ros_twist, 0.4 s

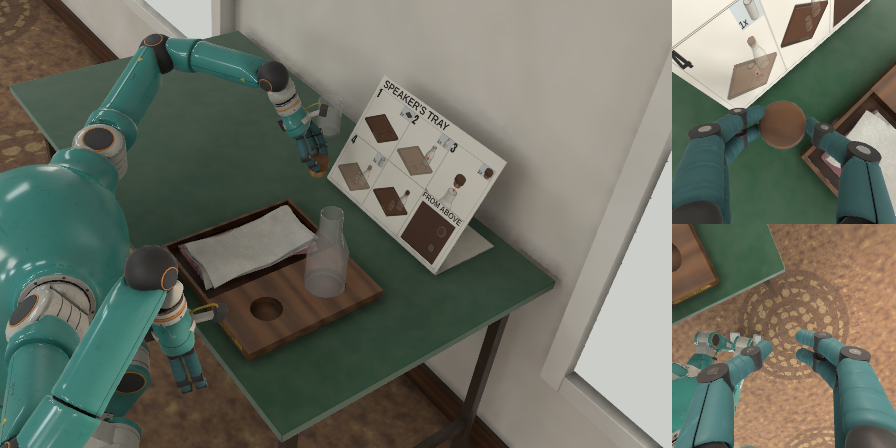R 308 -352 218, 20 5 -98, 16 -99 -1, 26, tips 0 -22 146, 12 21 147, -12 21 147. L 588 349 125, 48 -13 -87, -27 -96 0, 41, tips 0 29 145, 12 -28 146, -12 -30 147. Base. Camera 355 -1159 1208, 15 75 -64, 99 -12 9

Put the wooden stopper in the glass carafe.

right_twist: {linear: {x: 0.000, y: 0.000, z: 0.000}, angular: {x: 0.00, y: 0.00, z: 0.00}}
right_gripper: {position: 0.026}
right_thumb: {thumb_x: 0.000, thumb_y: 0.000, thumb_z: 0.000}
right_index: {index_x: 0.000, index_y: 0.000, index_z: 0.000}
right_middle: {middle_x: 0.000, middle_y: 0.000, middle_z: 0.000}
left_twist: {linear: {x: -0.007, y: -0.038, z: 0.021}, angular: {x: 0.00, y: 0.00, z: -0.06}}
left_gripper: {position: 0.027}
left_thumb: {thumb_x: 0.000, thumb_y: 0.000, thumb_z: 0.000}
left_index: {index_x: 0.000, index_y: 0.000, index_z: 0.000}
left_middle: {middle_x: 0.000, middle_y: 0.000, middle_z: 0.000}
cmd_vel: {linear: {x: 0.001, y: 0.000}, angular: {z: -0.001}}
